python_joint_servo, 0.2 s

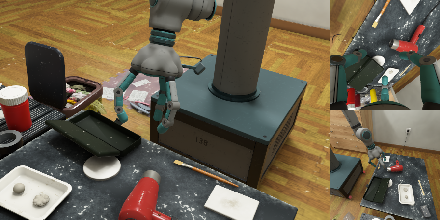R joints -4 33 86 41 -49 -4 43, 599 6 146, 38 7 -92, 90 17 39, 100, tips 0 -67 179, 48 27 179, -49 28 179. Camera 1158 397 622, -71 -44 -55, -55 84 4
arm.servo_j([-0.062, 0.570, 1.506, 0.710, -0.858, -0.067, 0.745])
arm.gripper.move(0.100)
arm.move_thumb(0.000, -0.067, 0.179)
arm.move_index(0.048, 0.027, 0.179)
arm.move_middle(-0.049, 0.028, 0.179)

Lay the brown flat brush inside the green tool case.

arm.servo_j([-0.182, 0.565, 1.647, 0.509, -0.764, 0.101, 0.778])
arm.gripper.move(0.079)
arm.move_thumb(0.000, -0.056, 0.179)
arm.move_index(0.037, 0.021, 0.175)
arm.move_middle(-0.038, 0.022, 0.177)
